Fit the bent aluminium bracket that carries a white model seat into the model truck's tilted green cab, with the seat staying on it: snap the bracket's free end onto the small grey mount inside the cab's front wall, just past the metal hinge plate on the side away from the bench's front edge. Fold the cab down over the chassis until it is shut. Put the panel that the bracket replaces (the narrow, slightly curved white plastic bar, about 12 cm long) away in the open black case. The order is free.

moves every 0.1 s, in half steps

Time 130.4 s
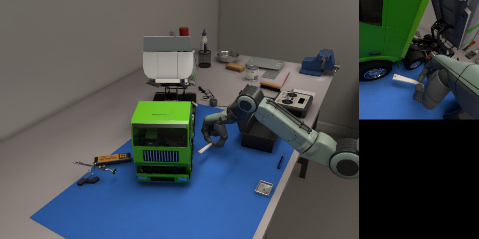C530 R527669499490599493444500583000t522542628i525566631m508554576r486551568e624647444

R500470500e498468500
R500458500e498458502
R502450500e496456502
R500450500e496456502
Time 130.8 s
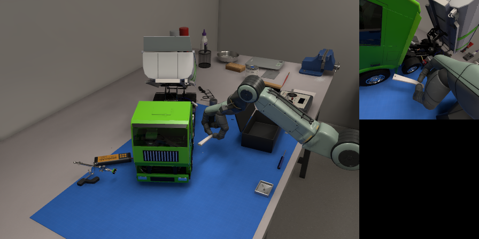C530 R527659499490599494444499583000t522542628i525566631m508554576r486551568e623639444

R500456500e498458502
R500462500e500460500
R500464500e500460500
R500460500e500458500
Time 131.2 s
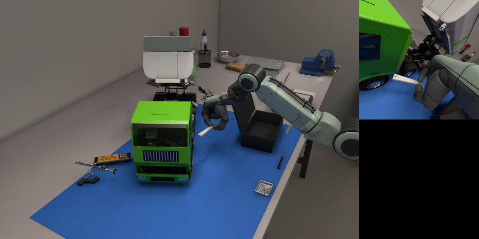C530 R527650499490599493444500583000t522542628i525566631m508554576r486551568e623630444

R500460500e500458500
R500470500e502462498
R502486498e502476498
hold
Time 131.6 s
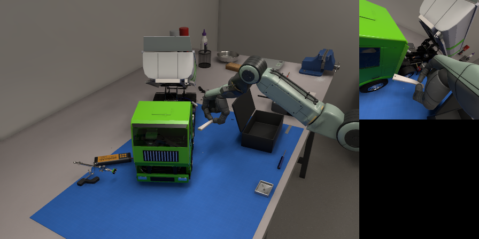C530 R527645499490599493444500583000t522542628i525566631m508554576r486551568e624622444

R500500500
hold
hold
R520500493498504500500
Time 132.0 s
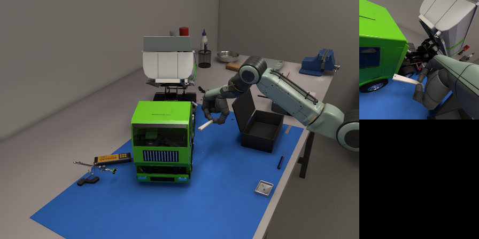C530 R527645499490599493444500583000t522542628i525566631m508554576r486551568e624622444

R545502487498508498500
R571504478498510498500
R590504473496512498500
R596506478494514496500
